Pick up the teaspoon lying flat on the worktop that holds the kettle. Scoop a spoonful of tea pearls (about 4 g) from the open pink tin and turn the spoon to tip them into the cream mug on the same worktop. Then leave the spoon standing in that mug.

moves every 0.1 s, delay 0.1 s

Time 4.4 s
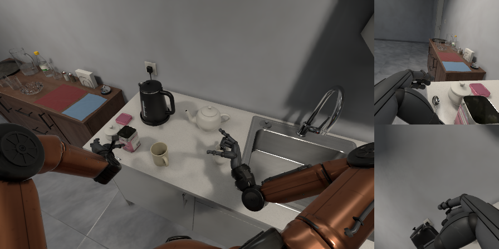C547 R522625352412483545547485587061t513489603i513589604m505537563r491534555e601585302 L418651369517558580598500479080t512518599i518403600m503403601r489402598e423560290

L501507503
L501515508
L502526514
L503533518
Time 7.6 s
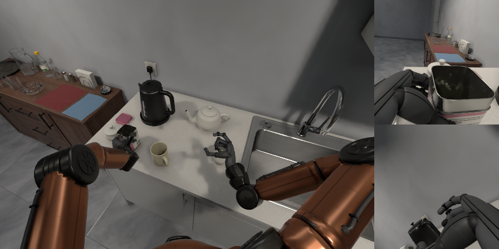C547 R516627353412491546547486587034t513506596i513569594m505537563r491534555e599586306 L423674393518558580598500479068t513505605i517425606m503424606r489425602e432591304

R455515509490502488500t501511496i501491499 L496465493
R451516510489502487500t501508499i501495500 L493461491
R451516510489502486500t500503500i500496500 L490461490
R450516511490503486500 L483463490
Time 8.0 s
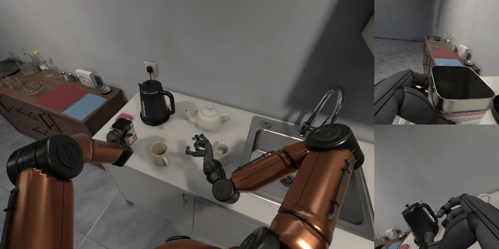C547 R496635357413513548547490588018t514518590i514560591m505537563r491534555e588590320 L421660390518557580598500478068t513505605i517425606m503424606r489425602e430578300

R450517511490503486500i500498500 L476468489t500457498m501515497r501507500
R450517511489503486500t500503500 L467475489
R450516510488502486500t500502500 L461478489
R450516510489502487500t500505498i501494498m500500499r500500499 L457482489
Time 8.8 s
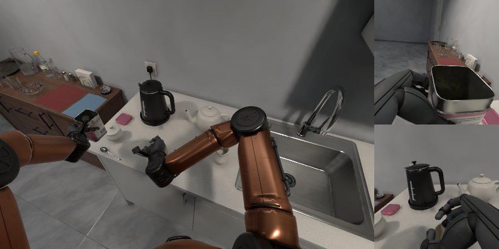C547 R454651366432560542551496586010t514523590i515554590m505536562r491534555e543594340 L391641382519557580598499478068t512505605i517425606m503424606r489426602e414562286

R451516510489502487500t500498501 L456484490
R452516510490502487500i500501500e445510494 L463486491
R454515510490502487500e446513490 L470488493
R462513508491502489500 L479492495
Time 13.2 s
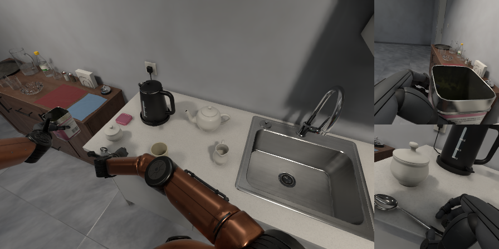C547 R410693379457587526552500585013t514522591i514557591m505536563r491534556e482623316 L368634377518557580598500478068t512506605i518425606m503424606r489426602e403561276

R501505499
R500505499
R500499500 Lt503460500m500515498
hold
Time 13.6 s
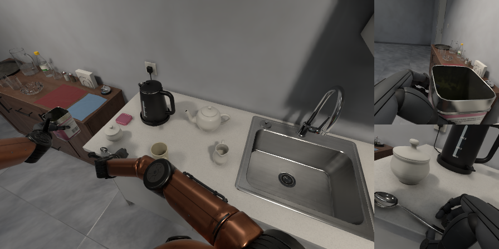C547 R410694379457587526552500585013t515522590i515557591m505536563r491534556e481624315 L368633377518557580598500478068t512506605i518425606m503424606r489426602e403561277

R500499500
hold
hold
hold
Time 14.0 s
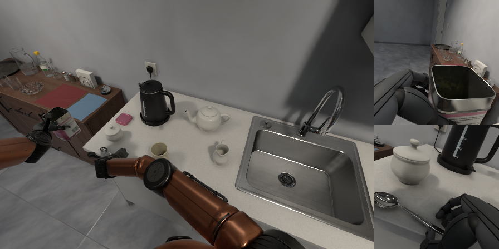C547 R410694379457587526552500585013t514521590i514558591m505536563r491534556e482624316 L368634377518557580598500478068t514506605i518425606m503424606r489427602e403561276

hold
R500501500 Lt500460500r502506500
hold
R501502499
Rt500505500i500496500
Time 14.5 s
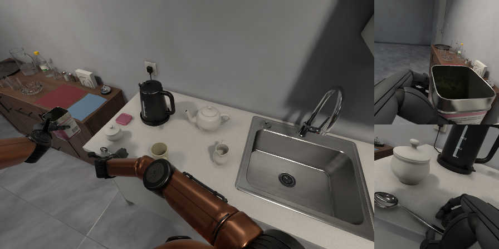C547 R410694379457587526552500585013t514521590i514557591m505536563r491534556e481624315 L368634377518557580598500478068t513506605i518425606m503424606r489426602e403561276

hold
Ri501496501
Ri500496501
Ri500496500
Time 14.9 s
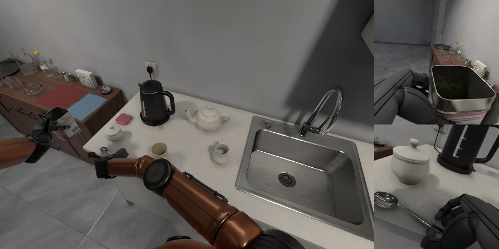C547 R410694379457587526552500585007t515525590i515554591m505536563r491534556e482624316 L368634377518557580598500478068t513506605i518425606m503424606r490426602e403561276

R500501499t499502500i500495500
Rt499497500i500495500
hold
Ri500496500
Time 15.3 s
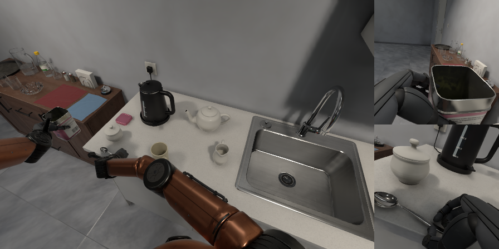C547 R410694379457587526552500585003t515527590i515549591m505536563r491534556e482624316 L368634377518557580598500478068t513506605i518425606m503424606r490426602e403561276

Ri501496500
R500502499i501496500
Rt500501500i500499500m500500499r500500499 Lt499461500
R500501499t500502500i500499499m500500498r500500498
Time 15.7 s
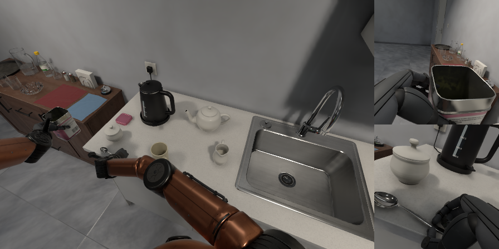C547 R410694379457587526552500585003t515524590i516544591m505536563r491534556e482624315 L368634377518557580598500478068t513506605i518425606m503424606r490426602e403561276

Rt500503500m500500497r500500497
R500501500m500500497
Ri500499500m500500497r500500498
Rt500502500i500498500r500501498
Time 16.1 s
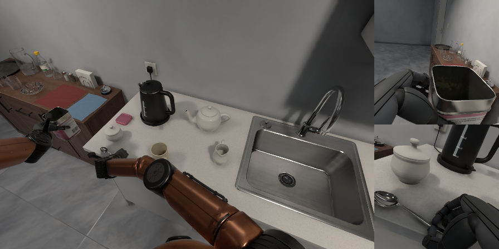C547 R410694379457587526552500585001t515527589i516544591m505537560r492534553e482624315 L368634377518557580598500478068t512506605i518425606m503424606r490426602e403561276

hold
Rm500500499
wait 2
R500500500
R500499500
R500496500
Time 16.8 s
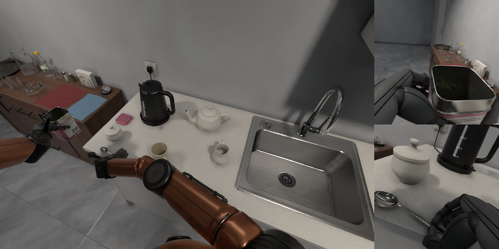C547 R410694379457587526552500585001t515527590i516544591m505537557r491535551e481624315 L368634377518557580598500478068t512506605i518425606m503424606r490426602e403561276

R500492500
R500488500501500501500t500503499i501497498
R499487501501500502500
R498484502501500503500i500497499 Lt501462500
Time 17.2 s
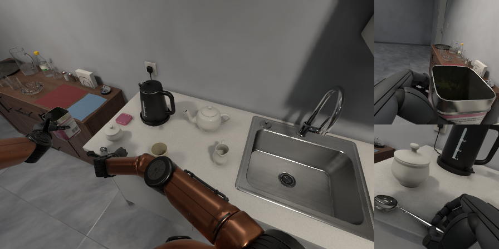C547 R410692379457586526552500585001t515527590i516543591m505537557r491535551e483622317 L368634377518557580598500478068t512506605i518425606m503424606r490426602e403561276

R497482501502500504500
R500478501503500505500
R505476500502498505500
R512473499501496505500
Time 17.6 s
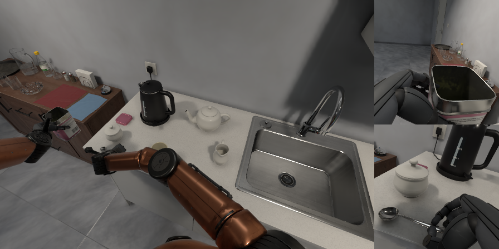C547 R409684379452583529552500585001t515527590i516543592m506537557r491535551e486617322 L368634377518557580598500478068t512506604i518425606m503424606r490426602e404561276

R520470497500495504500
R527468495499494503500 L504499499501499502500
R529467494498493503500e546472522 L507499499501499504500
R531466494498492502500e547473518 L513499500502498508500e502498503
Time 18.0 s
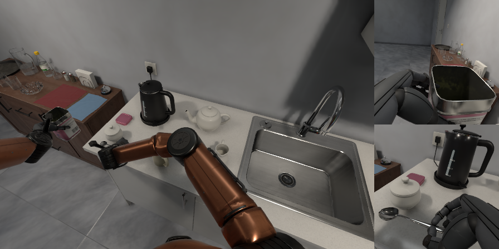C547 R417672378445580526546503589001t515527590i516543592m506537557r491535551e501606332 L369634377517557580598501478068t512506604i518425606m503425606r490426602e404561276

R531466494499492502500e547473513 L518499501504497511500e515499511
R532469495498493503500 L523501501504496514500t502461500r501506500e523500517
R534469498498493503500 L527498502505496516500
R536469502498492502500 L528499501505495517500
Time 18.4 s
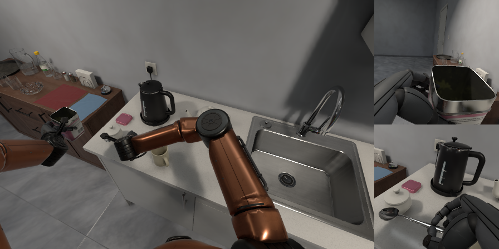C547 R430658376440578517536507593001t515527590i516543592m506537557r491535551e521594339 L376634377505556583597517482068t512506604i518425606m503425606r490426602e409560281

R536473503498492502500 L527501500505495517500
R537473506499493502500 L527501501505495517500
R537474507499493503500e545479491 L527500501506495517500
R538475507498493503500e544480488 L527500501506496517500
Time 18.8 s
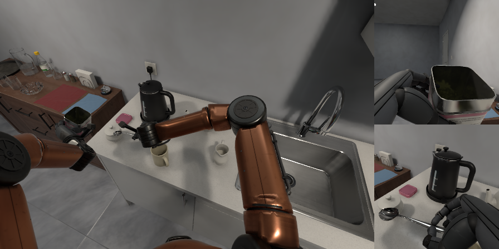C547 R445646377436577509525510596001t515527590i516543592m506537557r491535551e540583338 L386634378486548586590542491068t513506604i518425606m503425606r490427602e418564289

R538475507498493502500e540478485 L527500501505496517500
R534476507499494502500 L526500502505495517500
R529480505499495502500 L526501501505495517500
R521485504499496502500 L526501501505495517500
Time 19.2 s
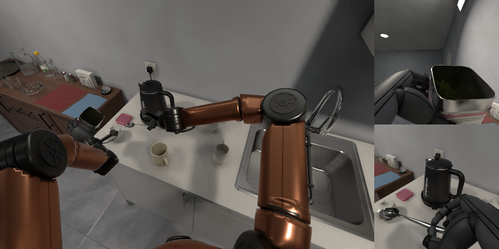C547 R461636380433575501516513598001t515527590i516543592m506537557r491535551e557574332 L397634379470536588577564500068t513506604i518425606m503425606r490427602e428572297

R513490503500497501500 L526501502505496517500
R507495501 L526501502506496517500
L525501501506495517500
L524501501505496517500
